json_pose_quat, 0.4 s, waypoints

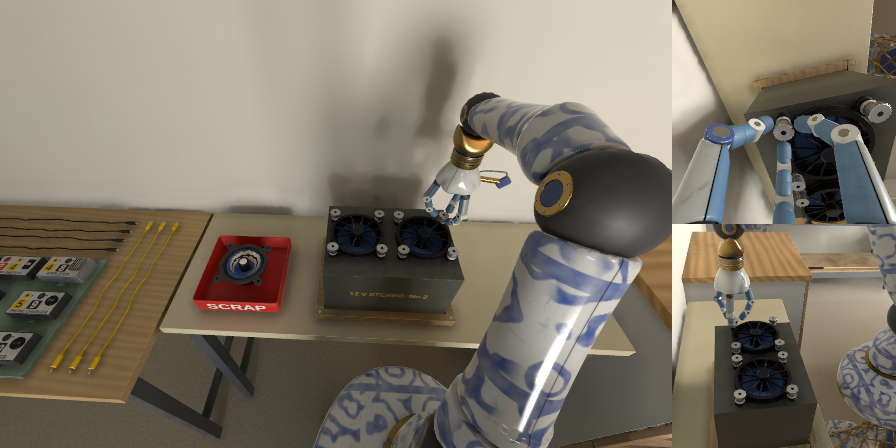R 536 -85 217, 0 0 -100, -74 67 0, 29, tips 0 -22 147, 19 11 146, -20 11 146. Base. Camera 20 155 711, 69 4 -73, 5 -100 0
{"arm": {"position": [0.536, -0.085, 0.217], "rotation": [0.001, 0.406, -0.914, 0.001], "gripper": 0.029, "thumb": [0.000, -0.022, 0.147], "index": [0.019, 0.011, 0.146], "middle": [-0.020, 0.011, 0.146]}, "base": [0.000, 0.000, 0.000]}

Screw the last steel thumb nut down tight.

{"arm": {"position": [0.535, -0.085, 0.214], "rotation": [0.001, 0.396, -0.918, 0.001], "gripper": 0.007, "thumb": [0.000, -0.020, 0.147], "index": [0.013, 0.008, 0.146], "middle": [-0.019, 0.010, 0.146]}}
